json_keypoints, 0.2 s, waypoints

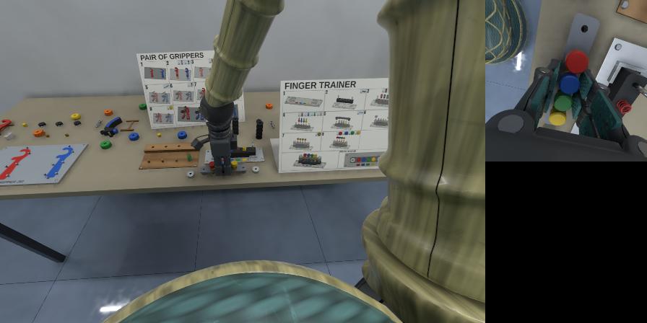R 570 -90 28, 1 0 -100, 97 -24 1, 27. Base. Head -17 46. Camera 127 -23 512, 66 -20 -72, -29 -96 0
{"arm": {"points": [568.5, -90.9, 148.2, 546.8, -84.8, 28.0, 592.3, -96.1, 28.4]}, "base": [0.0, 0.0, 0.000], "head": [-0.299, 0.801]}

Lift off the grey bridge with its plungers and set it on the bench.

{"arm": {"points": [568.5, -91.1, 147.8, 548.9, -85.6, 27.6, 590.5, -95.9, 28.0]}, "base": [0.1, 0.1, 0.000]}
